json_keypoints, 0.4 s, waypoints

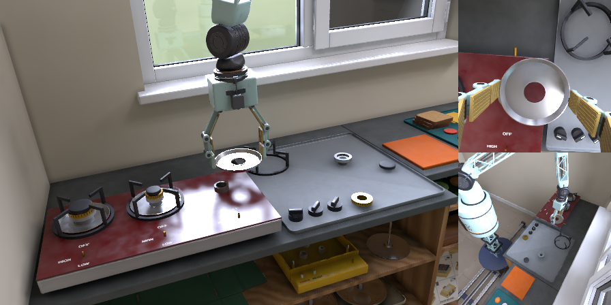R 436 -586 893, -1 0 -100, -100 8 1, 137. Base. Camera 749 416 1409, -25 -87 -43, -95 31 -7
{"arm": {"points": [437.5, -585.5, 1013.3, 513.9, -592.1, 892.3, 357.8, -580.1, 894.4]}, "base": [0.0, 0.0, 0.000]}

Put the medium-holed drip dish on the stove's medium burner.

{"arm": {"points": [499.2, -552.8, 984.6, 574.8, -553.8, 865.0, 424.8, -552.1, 864.3]}, "base": [-0.2, 0.0, 0.000]}
